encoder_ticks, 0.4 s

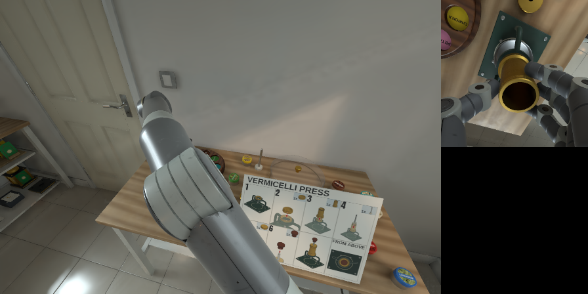R joints -68 39 -39 71 -5 98 165, 494 450 189, -6 -1 -100, -96 -28 6, 49, tips 0 -32 176, 30 22 176, 0 40 179, -30 23 176. Torso joints 624. Base. Camera 25 170 725, 77 12 -62, 15 -99 0
1270,2491,1602,2856,1993,3159,3921,49,0,-32,176,30,22,176,0,40,179,-30,23,176,624,0,0,2048

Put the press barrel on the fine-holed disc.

1317,2470,1709,2851,1916,3137,3541,67,0,-42,175,30,40,177,0,47,178,-30,41,177,623,0,0,2048
